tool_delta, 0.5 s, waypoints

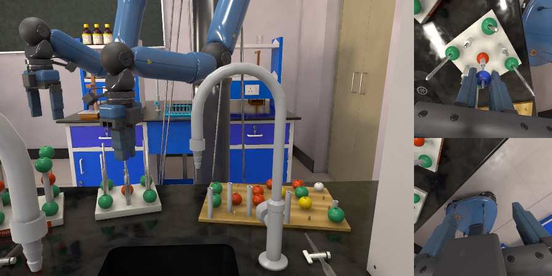R -463 133 847, 0 100 0, -86 0 50, 94. L -202 208 693, 0 100 0, 48 0 88, 23. Base. Camera 1135, 0 24 97, 100 1 0

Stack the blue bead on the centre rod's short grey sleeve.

R500500500 L500499541500500500511 B500500500
